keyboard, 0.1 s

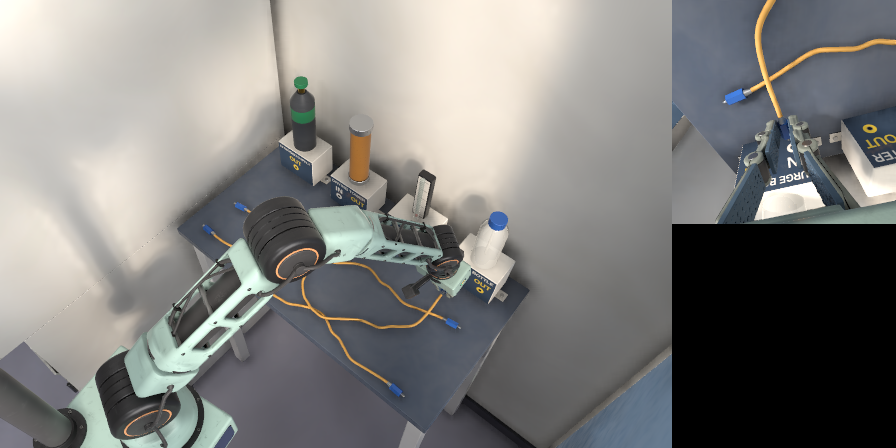R 241 1109 613, 21 95 24, -76 0 66, 14. Base. Camera 1167, 0 82 58, 100 0 0

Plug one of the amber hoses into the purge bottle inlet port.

> d2 w2 x14
